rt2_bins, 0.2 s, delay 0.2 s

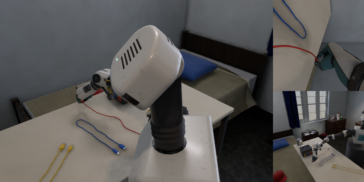R 524 -653 62, 42 -44 -79, 71 70 -1, 1, tips 15 35 124, 16 57 126, 6 45 64, -10 42 57, -22 41 52. Base. Camera 30 368 767, 16 -85 -51, -98 -18 -1

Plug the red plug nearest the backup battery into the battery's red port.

0 117 121 131 128 128 85 255 128 130 127 128 126 128 128 128 128 128 128 128 128 128 128 128 128 128
